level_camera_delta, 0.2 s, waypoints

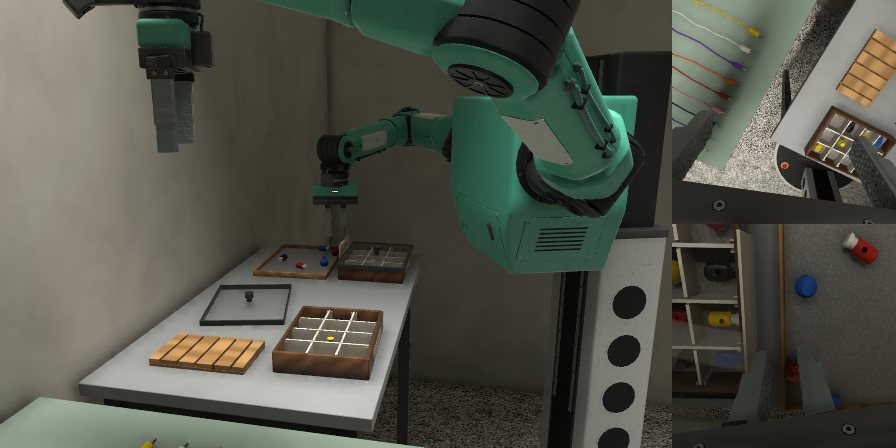R -3 336 1382, 0 100 -1, -100 0 3, 21. L -181 44 644, 0 100 0, -10 0 99, 110. Camera 419, 0 22 97, 100 1 0

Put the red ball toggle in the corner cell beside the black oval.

R499519542501532499500 L500500500
